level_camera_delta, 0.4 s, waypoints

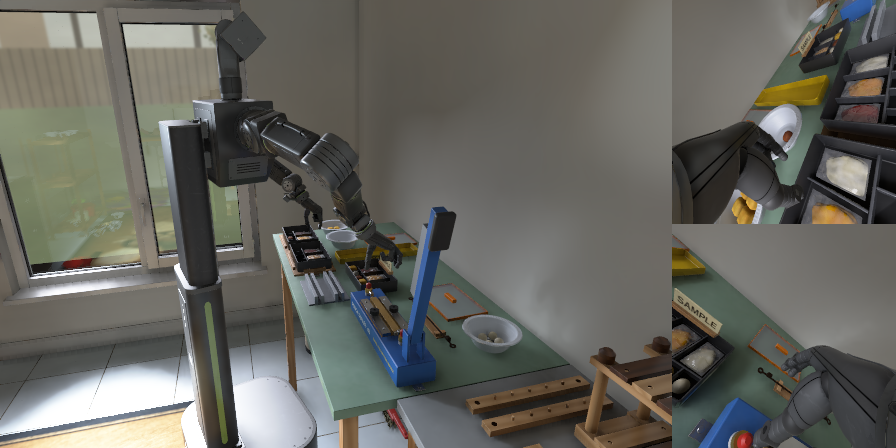R 123 510 1137, 0 100 0, 99 0 17, 74, tips 13 -4 105, 20 83 106, 6 83 105, -9 34 55, -18 33 50. L -102 574 1684, 0 100 0, -95 0 31, 22, tips 12 -16 104, 13 -63 106, 5 -37 62, -8 -34 55, -18 -33 50. Base. Camera 652, -1 32 95, 100 2 0

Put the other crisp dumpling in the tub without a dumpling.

R500500500500500500499t500500500i500500500m500500500r500500499l500500500 L565507488500557500501t500500500m500500500l500500500 B500500500
